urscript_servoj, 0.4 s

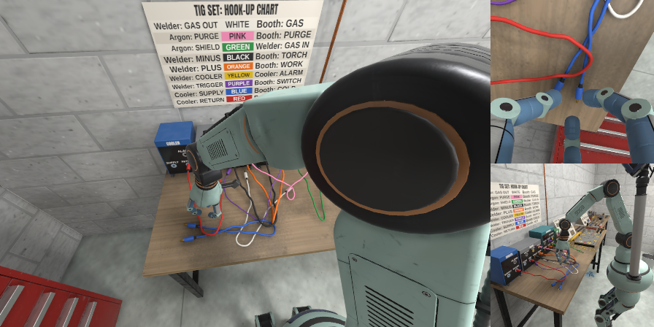R joints -34 16 111 4 41 -133, 366 286 154, 2 16 -99, -96 29 3, 27, tips 0 -21 147, 19 11 147, -19 11 147. Torso joints 283. Base. Head -8 46. Camera 52 199 685, 69 -10 -72, -14 -99 0
servoj([-0.5928, 0.2831, 1.9305, 0.0778, 0.7170, -2.3141])
rq_move(207)
set_thumb([0.000, -0.021, 0.147])
set_index([0.019, 0.011, 0.147])
set_middle([-0.019, 0.011, 0.147])
set_torso([0.283])
set_base([0.000, 0.000, 0.0000])
set_head([-0.1376, 0.8032])

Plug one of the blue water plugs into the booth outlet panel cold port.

servoj([-0.7811, 0.4249, 1.8058, -0.0461, 0.7776, -2.4034])
set_thumb([0.000, -0.021, 0.146])
set_index([0.019, 0.010, 0.147])
